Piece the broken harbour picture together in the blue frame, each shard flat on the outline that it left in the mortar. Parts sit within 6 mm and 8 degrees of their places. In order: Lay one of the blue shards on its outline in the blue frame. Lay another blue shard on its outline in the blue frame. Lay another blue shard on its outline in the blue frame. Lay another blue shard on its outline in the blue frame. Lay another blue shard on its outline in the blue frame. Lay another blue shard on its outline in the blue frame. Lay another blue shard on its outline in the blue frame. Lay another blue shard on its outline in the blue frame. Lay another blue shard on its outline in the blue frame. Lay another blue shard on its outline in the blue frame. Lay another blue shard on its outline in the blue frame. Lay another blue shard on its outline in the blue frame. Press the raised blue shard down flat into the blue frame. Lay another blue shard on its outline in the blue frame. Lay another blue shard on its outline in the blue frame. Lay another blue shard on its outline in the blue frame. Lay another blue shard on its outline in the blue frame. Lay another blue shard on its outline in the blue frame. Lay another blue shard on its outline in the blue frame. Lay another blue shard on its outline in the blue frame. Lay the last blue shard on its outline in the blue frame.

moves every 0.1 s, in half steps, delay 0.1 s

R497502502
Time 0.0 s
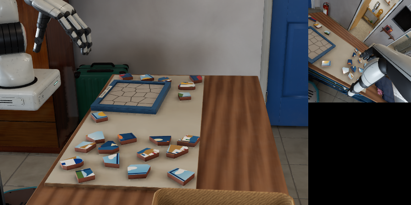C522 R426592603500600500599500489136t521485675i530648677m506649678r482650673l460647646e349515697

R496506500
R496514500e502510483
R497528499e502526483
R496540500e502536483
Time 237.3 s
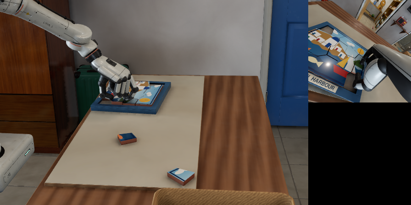C522 R460665669499600504598502479023t524536655i524595657m509564589r485561579l469560572e358550606

hold
hold
Rt500510496i501492497
Rt500502500i500499500
Rt500499500i500501500
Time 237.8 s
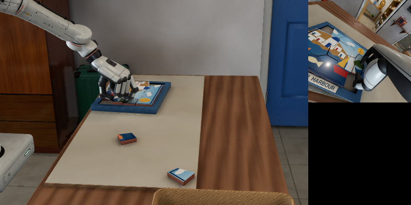C522 R460665669499600504598502479023t524536655i524595657m509564589r485561579l469559572e358550606

Rt500498500i500502500
Rt500497500i500503500
Rt500496500i500503500
Rt498495504i498508503m500499505r500498503l501498503
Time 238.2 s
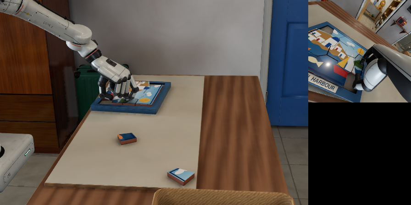C522 R460665669499600504598502479026t524533656i524597657m509564589r485561579l469560572e358550606

Rt499497503i498508504m500498510r500499505l500498505
Ri498508505m500497511r501496507l501497508
Rm500500509r500498508
R496504497i499506503m500500506r500500505l501500504
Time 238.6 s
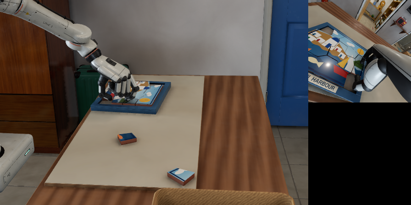C522 R460664669499600504598502479031t523530659i523602659m509561600r486558586l469556579e358550606

R496504497i499506503m500501504r500500506l501500502
R496500497i499506502r500500503l501500502
R496492497m500500501r500500503l500500502
R498486505498498501500m500500501r500500502l500500502
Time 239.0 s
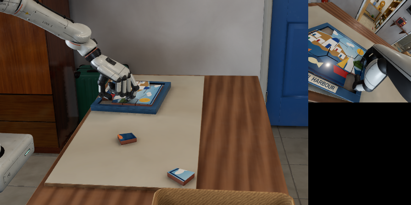C522 R460664669499600504598502479033t523530659i522606661m509562605r486557592l470556582e357550606

R498482526500492500500i500498499
R499486556500486500500i501496499l501499501
R500488594498480501500i501496499
R502490618497476499500
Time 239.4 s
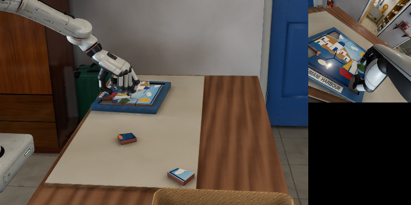C522 R461660678499600503599502486032t523530659i522605661m509562605r486557594l470556584e358551607

R501494625499476498500i500499499
R500498624502476499500
R501500625502476499500
R502500627502476499500
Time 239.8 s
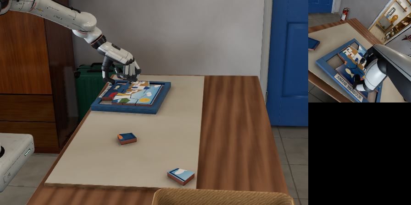C522 R461659705498600501600502505032t522530659i523603660m509562605r486557594l470555584e366555620

R502500627502476499500
R503502624501476497500
R502508623503476496500
R502514620503476498500
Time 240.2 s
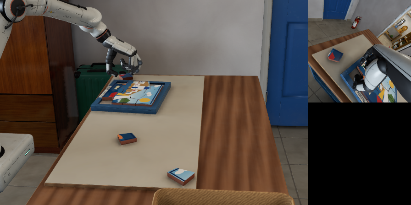C522 R462659733499600499597501523032t522530659i522603660m509562605r486557594l470555584e373564636

R503520604503476498500
R502524586503478498500
R501524559503484498500
R501518534503490498500
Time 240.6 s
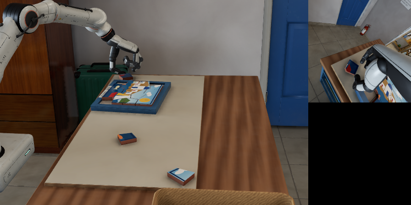C522 R462664755499600498592501539032t522530659i522603660m509562605r486557594l470555584e378577650

R498508513
hold
hold
hold
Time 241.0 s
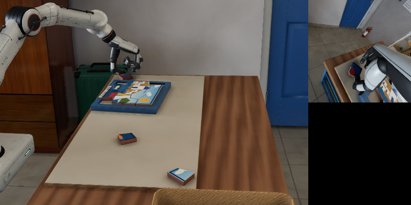C522 R462665758500600499591500541032t522530659i522603660m509562605r486557594l470555584e379580652

hold
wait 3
R495506498
R493512499
R493516499
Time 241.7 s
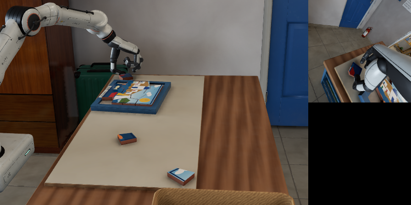C522 R462666758500600500591500541032t522530659i522603660m509562605r486557594l470555584e379580652

R496516500
R497514499
R496512497
hold
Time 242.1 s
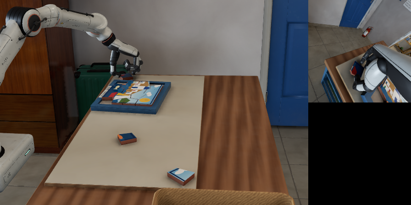C522 R462669759500600500591500541032t522530659i522603660m509562605r486557594l470555584e380581653

hold
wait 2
Rt501503496i501497496
Rt501505496i501495496
Ri501495498
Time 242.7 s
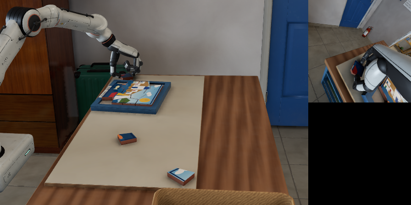C522 R462670758500600500591500541031t523530658i523602659m509562605r486557594l470555584e380581653

Ri501495500
Rt499497502i500499500
Rt500503501i501496498m500500498r500500498l500500499
Rt500509499i501491496m500499495r500500496l501500496
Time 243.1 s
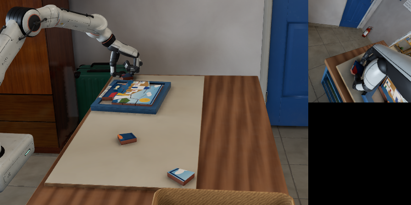C522 R462670758500600500591500541026t523532655i524598657m509562605r486557594l470555584e380581653

Rt502514495i502487495r500500496l501501496
Rm500500495r500500496l501501496
Rm500500495r500500496l501501496
Rr500500496
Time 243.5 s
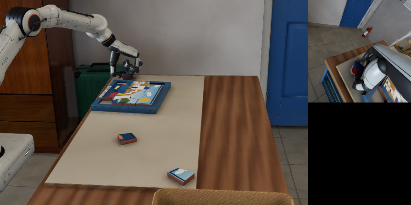C522 R462670758500600500591500541026t523532656i524598656m509561600r486557590l470556580e380581653

Rt501514495m500500496r500501496l500501497
Rm500500496r500501496l500501497
hold
R497496499m500501496r499501496l500501497
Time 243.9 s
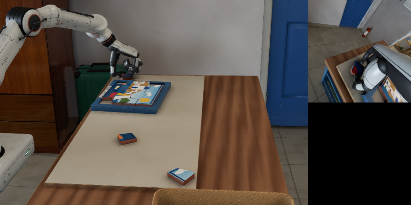C522 R462670758500600500591500541026t523532656i524598656m509562594r486558584l470557576e380581653

R497490499
R496478497
R496468493502502499500m500502498r500502498l500501499
R495462482502514499500
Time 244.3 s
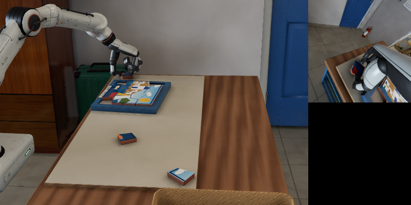C522 R462667759500600500591500541026t523532656i524598656m509563590r486558581l469558573e379580652

R493464467500528500500
R488468445500542500500
R483474425498552501500
R483480416498554501500
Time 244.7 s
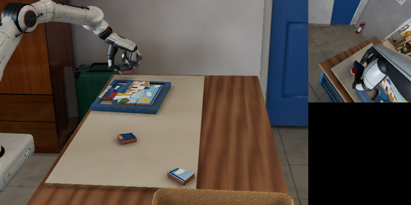C522 R461660752500600501597500523027t523532656i524598656m509564589r486560580l469559572e376576649

R484488413498556501500
R484496413498556501500
R483500416497556502500
R483502416496556500500
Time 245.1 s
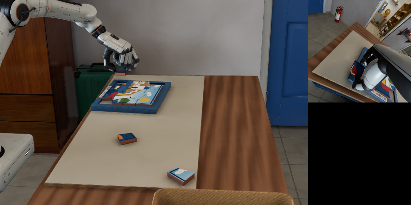C522 R458657734500600503598500481027t523532656i524598656m509564589r486560580l469559572e372570644

R482502414496556500500
R482502414497556502500
R482502414497556502500
R485502415497556502500
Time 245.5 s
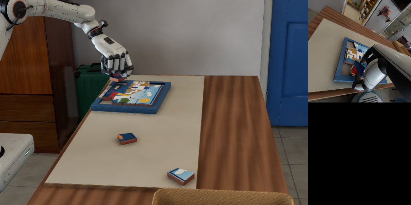C522 R455657716501600503582501443027t523532656i524598656m509564589r486560580l469559572e371567641

R484502413497556502500
R482502414497556502500
R482502414497556502500
R483504416497556504500
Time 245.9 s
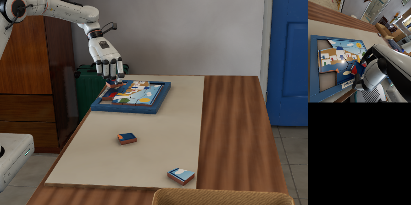C522 R452657697501600502552501414027t523532656i524598656m509564589r486560580l469559572e373565637

R483508416497556504500t499514495r499501499
R485512424497556502500
R486516434497554502500
R490514453498540501500
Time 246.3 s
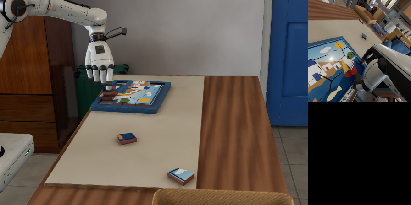C522 R449658680501600502512501401027t522532656i524598656m509564589r485560579l469559572e375564633

R493512467498528501500
R493506483
R497504495498504501500
hold
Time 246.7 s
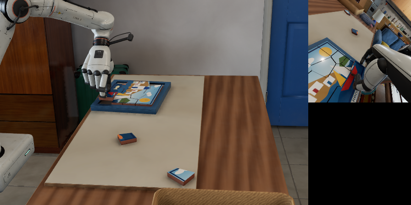C522 R448661673501600501490501400027t522532656i524598656m509564589r485561579l469559572e378564631

hold
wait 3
R495500498
R489502497499502498500
R486504496497504495500
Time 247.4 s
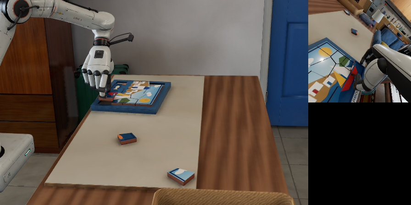C522 R448661673500600500490500401027t522532656i524598656m509564589r485561579l469559572e378564632

R487506498
R492508498
R496510497
R499512498
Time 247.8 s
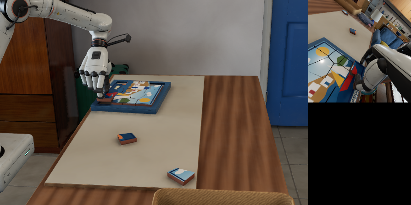C522 R446662673503600499488499401027t522532656i524598656m509564589r485561579l469559572e377564632

R500510500
R500508500501500497500
R500508500
R497506499t502514495r500501500
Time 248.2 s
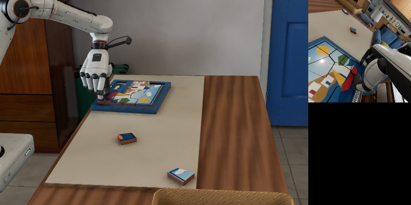C522 R446664673503600499488499401027t522532656i524598656m509564589r485561579l469559572e377565633

R497504499
hold
hold
R498500497t501513495
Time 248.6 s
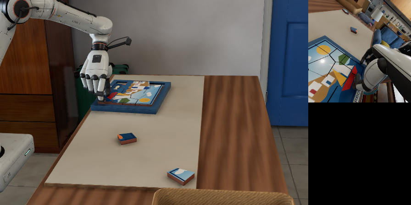C522 R446665673503600499488500401027t523532656i524598656m509564589r486561579l469559572e378565633

Rt500506498i501494498
Rt500500501i500500501
Rt499499502i500501500
Rt499498504i500502500
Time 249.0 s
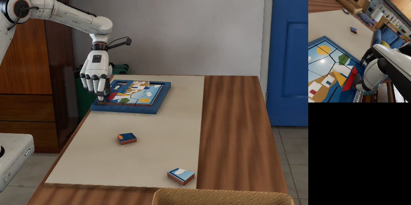C522 R446665673503600499488500401027t523532657i524598657m509564589r486561579l469559572e378565633

Rt500498504i500503499
hold
Rt500497503
Rt500496503
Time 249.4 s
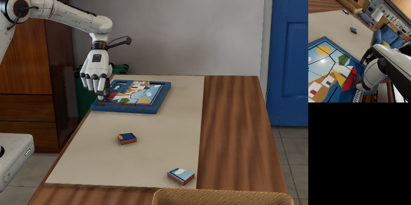C522 R447664673504600500488500401028t522533659i524600656m509564589r486561579l469559572e377564632

R497504499t499495503
R497502499
R497498499t498494501r501500500l499500500
R496490500t498495500
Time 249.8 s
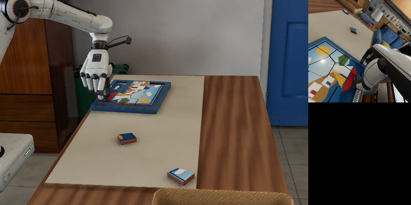C522 R447664673504600500488500401030t521531661i524601656m509564589r486561579l468559572e377564632

R502484487498492501500t498497499
R511484466499478503500t500501499i499502504m500498506r500499502l500500503
R527486437500462504500t503502497m500497510r499497509l502497507
R541486409500450504500i499502503m500497511r499499507l503495506
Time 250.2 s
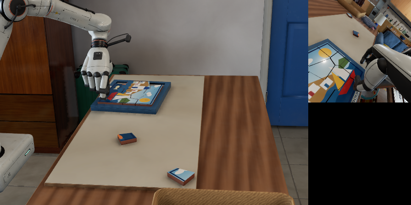C522 R449661669502600500500500400032t520529660i523602658m509563592r487560581l468559574e376562630

R549490390502446503500m500500509r499499504l502498506
R550492388502446503500m500501506r500500503l500501504
R550494388499444503500m500501504l500501504
R550498388501444502500r500500503
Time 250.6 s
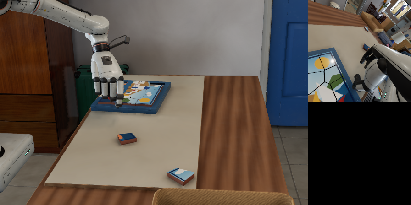C522 R460659646497600502540503408031t523530658i522603660m509562604r486559589l469556581e368554614

R551500385501444502500r500500503
R550498388502446499500l501499502
R550498388502446499500r500499502
R550498388501446497500r500499502
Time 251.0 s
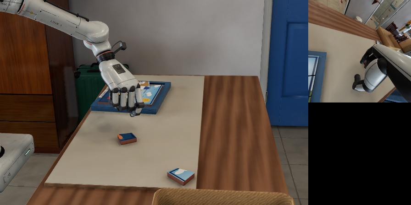C522 R472659622493600502574507433031t523530658i522603660m509562605r486558592l470556584e359550601

R546498394503448496500
R538498408503456496500
R532498423502464495500
R530500431502468495500
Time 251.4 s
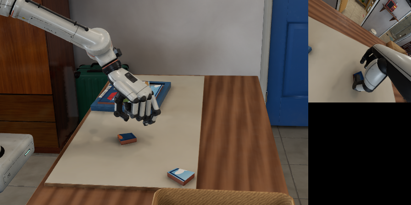C522 R482659601492600502593508465031t523530658i522603660m509562605r486558593l470555585e356549595

R527500437501472497500
R524500443501474497500
R524500448503476496500
R523500446503476496500
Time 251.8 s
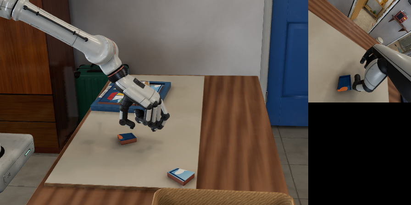C522 R488659588493600501599507487031t523530658i522603660m509562605r486558593l470555585e360550593

R524500445501474497500
R524500445501472497500
R523502442501470497500
R524502436503470496500
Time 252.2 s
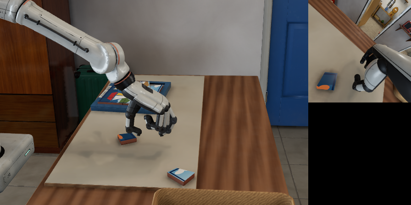C522 R494659576494600501600506507031t523530658i522603660m509562605r486558593l470555585e368552589

R530502431503466496500
R534502422501460497500
R537506411501456497500
R541510404502452495500
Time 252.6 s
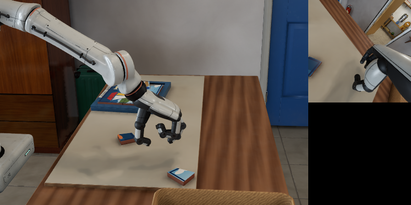C522 R502659560495600500594504535031t523530658i522603660m509562605r486557593l470555585e379557581

R540516407502452495500
R533522420502454495500
R527526433501456497500
R519524448499464498500
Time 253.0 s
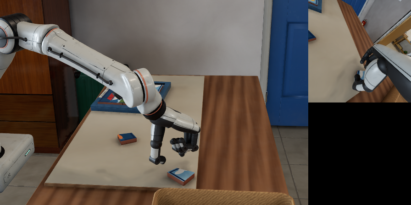C522 R511662541499600501575500566031t523530658i522603660m509562605r486557593l470555585e396571565

R511522466499476498500
R503512485499488498500
hold
R497500502
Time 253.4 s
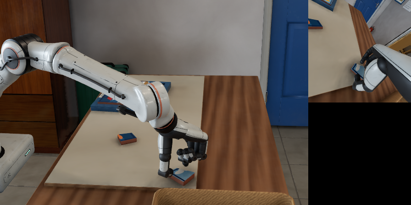C522 R514666535500600501564500577031t523530658i522603660m509562605r486557593l470555585e405584557

hold
hold
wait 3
R505506504500498500500
R510512506500496500500
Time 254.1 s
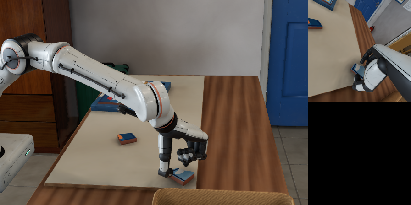C522 R514666535500600500564500577031t523530658i522603660m509562605r486557593l470555585e405584557

R507516505
R499514503
R497512502499500498500
R495510503
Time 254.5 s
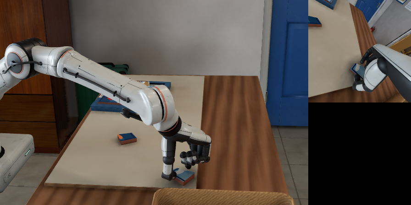C522 R516669535499600500563500578031t523530658i522603660m509562605r486557593l470555585e408587557

R497506502
hold
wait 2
Rt501505497i501495497
hold
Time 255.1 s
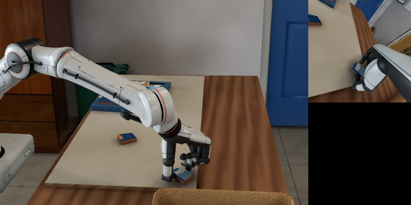C522 R516670535500600500563500578031t523530658i523603660m509562605r486557593l470555585e408587557

Ri501496497
Rt499497501i500497499
Ri501494500
hold
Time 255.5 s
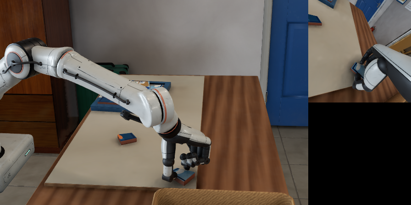C522 R516670535500600500563500578026t523532656i524597657m509562605r486557593l470555585e408587557

Rt501500500i500499500
Rt501507498i501497497m500500498r500500498l500501498
Rt501512497i501492496m500500495r500500496l501500496
Rt501516494i502486494r500500496l501501496
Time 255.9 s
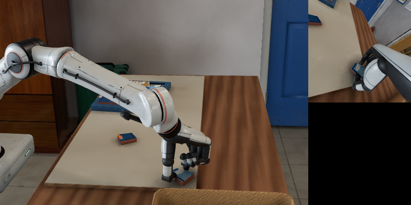C522 R516670535500600500563500578026t523531656i524595656m509562604r486558592l470556584e408587557

Rm500500495r500500496l501501496
Rm500500496r500500496l501501496
Rm500500496r500501496
Rm500500496r500501496l500501497
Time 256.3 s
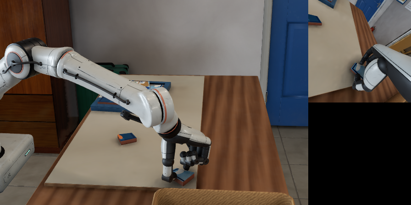C522 R516670535500600500563500578026t523532656i524596656m509562597r486558587l470557578e408587557

Rm500500496r500501496l500501497
Rm500500496r499501496l500501497
R495500503m500500496r499501497l500501497
R496500505
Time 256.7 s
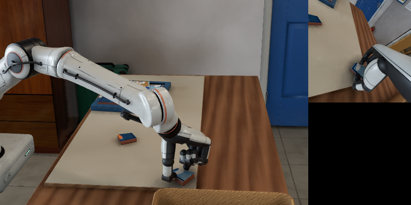C522 R516670535500600500563500578026t523532656i524596656m509562592r486559582l470558574e408587557

R496500505m500502498r500502498l500501498
hold
hold
R497496502
R497490502
